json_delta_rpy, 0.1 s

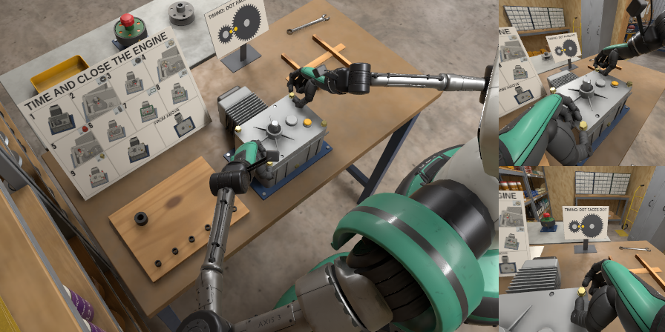R 516 -95 1000, 22 52 -83, 92 -40 -1, 11, tips 18 28 106, 17 65 107, 6 43 74, -10 41 66, -22 40 59. L 391 90 1000, -23 -52 -82, -92 40 1, 10, tips 17 -29 106, 18 -65 107, 6 -44 74, -11 -41 71, -21 -39 61. Base. Camera 5 471 1926, 39 -32 -87, -63 -78 0

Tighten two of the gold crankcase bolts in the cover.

{"right": {"position": {"x": -0.5, "y": 0.1, "z": -0.1}, "rotation": {"roll": 0.1, "pitch": 0.0, "yaw": 6.4}}, "left": {"position": {"x": -0.7, "y": -0.7, "z": -0.1}, "rotation": {"roll": 0.0, "pitch": -0.2, "yaw": 6.4}, "grip": 0.12, "thumb": {"thumb_x": -0.2, "thumb_y": 0.6, "thumb_z": 1.1}}}
